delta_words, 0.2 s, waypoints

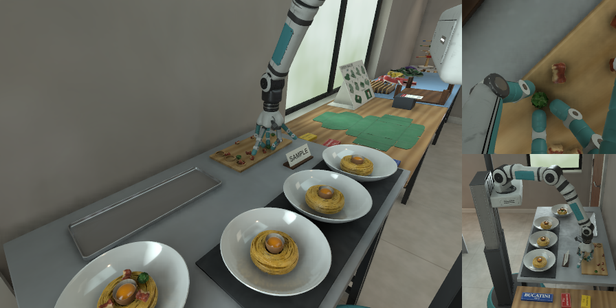R 144 433 898, 0 100 0, -59 0 81, 27, tips 0 -22 147, 113 -36 129, 13 17 146, -12 17 147, -113 -36 129. Base. Camera 456, -1 46 89, 100 3 0

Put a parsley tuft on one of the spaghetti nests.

R right 0 close 9t500505500i500500500m497497500r503496500l500500500 B500500500
